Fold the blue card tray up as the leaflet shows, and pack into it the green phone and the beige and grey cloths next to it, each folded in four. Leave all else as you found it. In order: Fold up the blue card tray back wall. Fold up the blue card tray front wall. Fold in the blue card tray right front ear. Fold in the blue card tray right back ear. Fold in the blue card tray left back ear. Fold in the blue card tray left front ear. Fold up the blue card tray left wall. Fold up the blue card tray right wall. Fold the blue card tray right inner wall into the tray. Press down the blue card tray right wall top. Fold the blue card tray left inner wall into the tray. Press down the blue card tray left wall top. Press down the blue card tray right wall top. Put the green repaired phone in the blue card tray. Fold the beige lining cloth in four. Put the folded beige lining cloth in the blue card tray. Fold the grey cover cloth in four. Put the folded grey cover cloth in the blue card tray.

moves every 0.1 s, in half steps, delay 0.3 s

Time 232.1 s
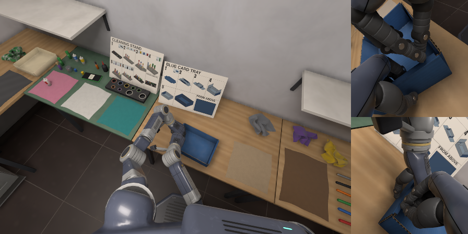C560 R509730338504598517525482595000t515547622i523551626m504545623r487551621l472553609e538699236 L514745354503600498413503548005t516460623i521441626m504440624r488439621l473439609e459687303

R503526497
R503534497
R503538497
R504538495 Lt503491497m500504498
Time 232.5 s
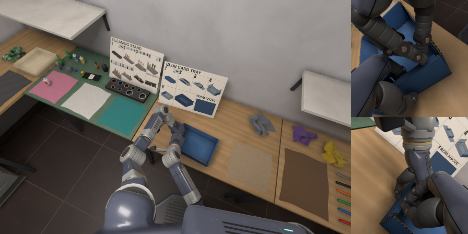C560 R508731339504598519525480595000t515547622i523551626m504545623r487551621l472553609e538699236 L513745354503600499412503548005t515461623i521441625m504440624r488439621l473439609e459686303

hold
hold
R509538492
R511538491
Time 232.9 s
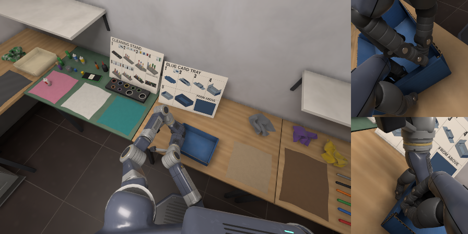C560 R508731339503598521526479594000t515547622i523551626m504545623r487551621l472553609e539699236 L513746354503600499412503548005t516461623i521441625m504441624r488439621l473439609e460686303

R513538491
R513538491
hold
R513538491
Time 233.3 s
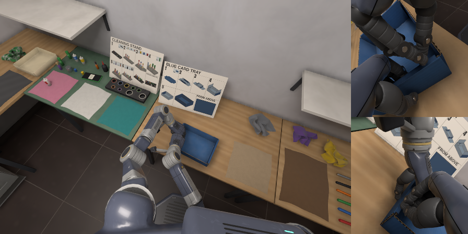C560 R508731339503598521526479594000t515547622i523551626m504545623r487551621l472553609e539700236 L514746354503600499412503548005t516461623i521442625m504441624r488439621l473439609e460686303

R514538489
R514538489
R513542491
R513544491
